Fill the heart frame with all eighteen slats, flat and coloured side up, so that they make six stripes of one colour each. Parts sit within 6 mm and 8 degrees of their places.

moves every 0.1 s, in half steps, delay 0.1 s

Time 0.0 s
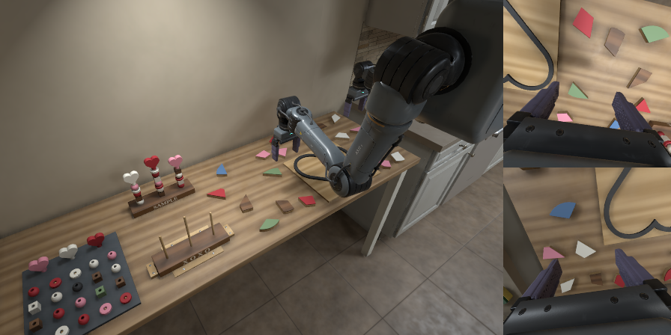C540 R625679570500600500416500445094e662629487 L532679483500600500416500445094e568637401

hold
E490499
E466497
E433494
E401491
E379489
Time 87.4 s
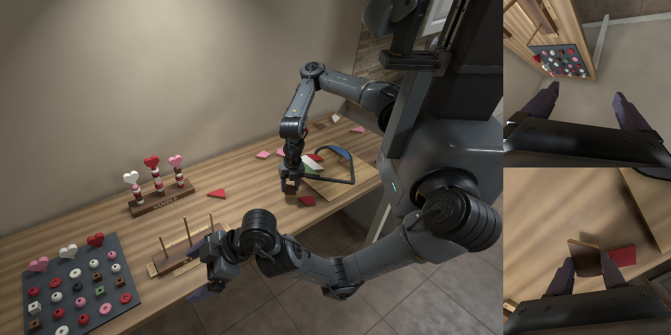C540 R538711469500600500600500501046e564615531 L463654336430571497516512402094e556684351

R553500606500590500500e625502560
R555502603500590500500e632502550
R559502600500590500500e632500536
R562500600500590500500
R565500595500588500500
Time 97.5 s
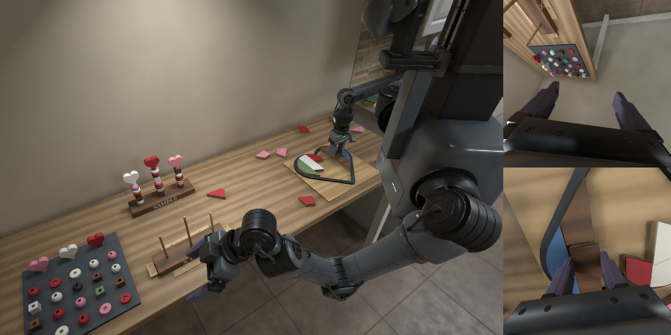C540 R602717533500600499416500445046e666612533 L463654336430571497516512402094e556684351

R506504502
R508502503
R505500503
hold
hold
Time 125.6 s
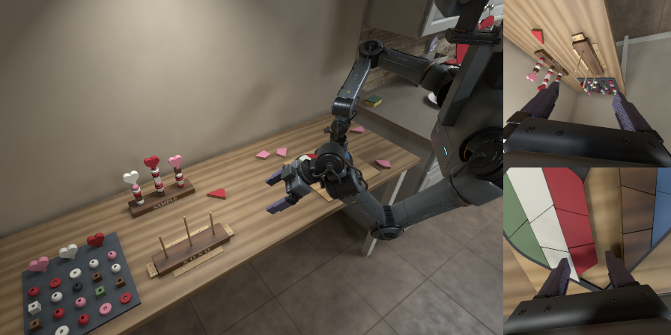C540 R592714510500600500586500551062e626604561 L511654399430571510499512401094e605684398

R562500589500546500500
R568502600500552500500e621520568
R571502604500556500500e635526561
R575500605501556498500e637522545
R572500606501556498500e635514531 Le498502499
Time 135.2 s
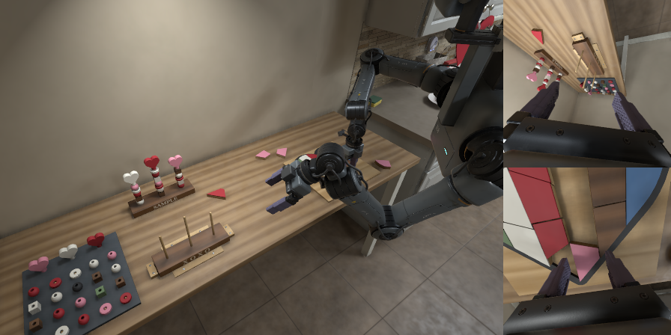C540 R608715505500600500584500554062e631614566 L511654399430571510499512401094e605684398

R427498545500524500500
R404500557500530500500e494492498
R390500565500534500500e483490489
R384498568499536502500
R384498568501536503500
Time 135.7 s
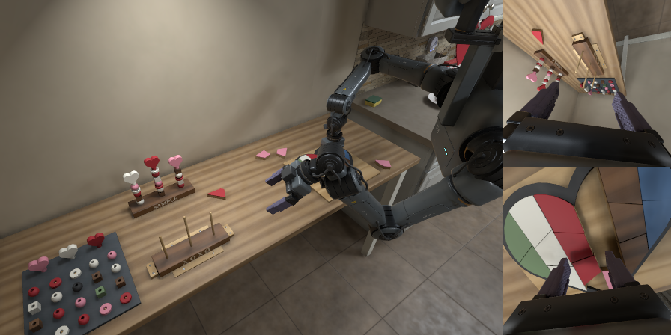C540 R586714517501600500594499533062e630612565 L511654399430571510499512401094e605684398

R386500569502536501500
R386500569500536500500
R390502566500536500500
R396504562502534501500e436508425
R410510553502528501500e438514415
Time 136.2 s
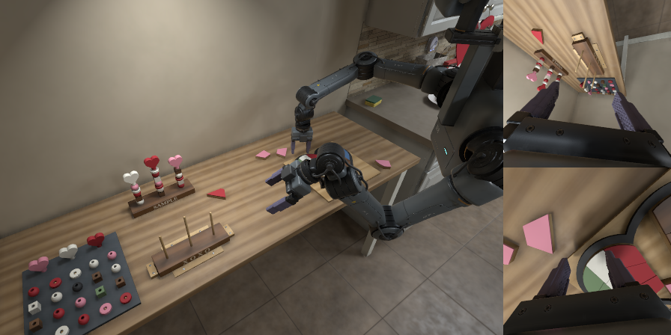C540 R554714536501600499600499499062e619615554 L511654399430571510499512401094e605684398

R426514542502522501500e443532409
R447520532502516501500e457540412
R469516517501510503500e471538436
R485510509e487526464
Re495512487
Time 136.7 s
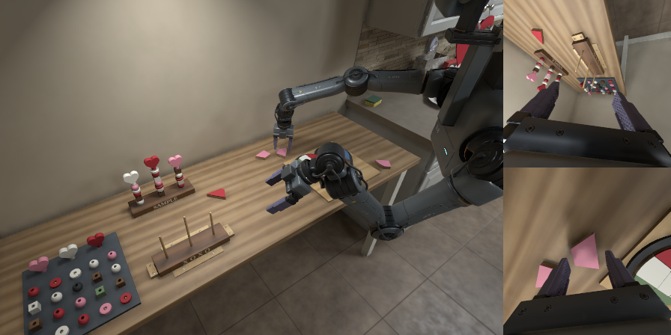C540 R536717546500600499598500480062e605623531 L511653399430571510499512401094e605684398

hold
R498500499
hold
hold
hold
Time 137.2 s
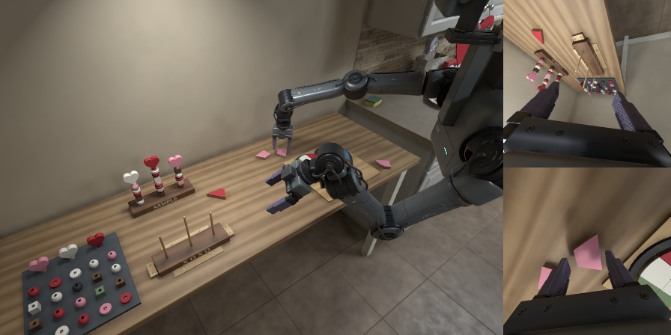C540 R536718547500600499598500479062e605625529 L511654399430571510499512401094e605684398

R502516501
R502530501500500500476
R503524499
R500508500
R498502504
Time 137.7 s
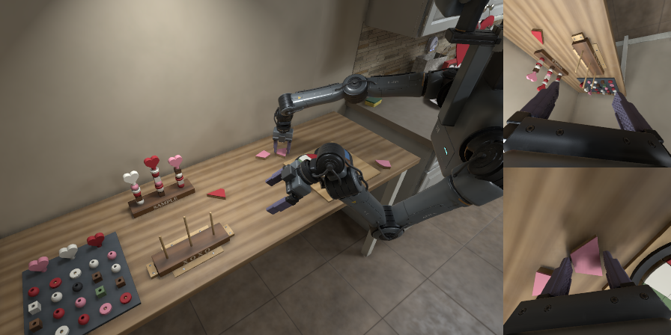C540 R536722547500600499598500479048e605628527 L511654399430571510499512401094e605684398

hold
hold
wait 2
R501484498
R503470499
R510460498501498498500
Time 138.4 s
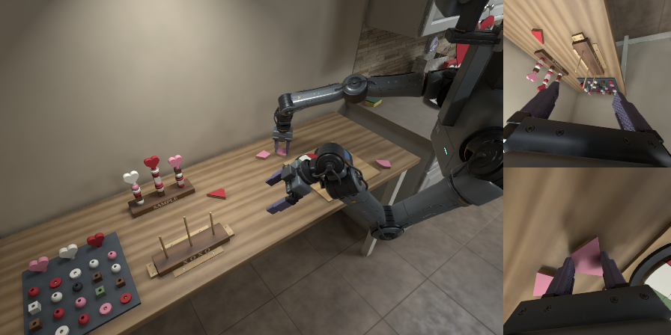C540 R536721547500600499598500479046e605627528 L511654399430571510499512401094e605684398

R522460490501492498500
R543468479500484500500
R563478470498478499500
R579488462498472499500
R593496450498466499500
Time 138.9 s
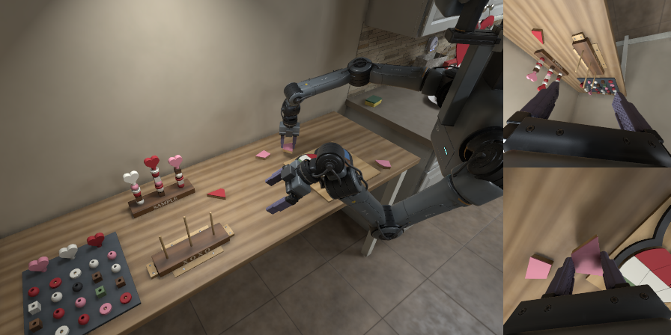C540 R545712543500600500600500490046e614617547 L511654399430571510498512401094e605684399

R605500447498464499500
R616502440498460499500
R621502438500456500500e555488549
R625502435501456498500e548490535
R621504438499458497500e540496530
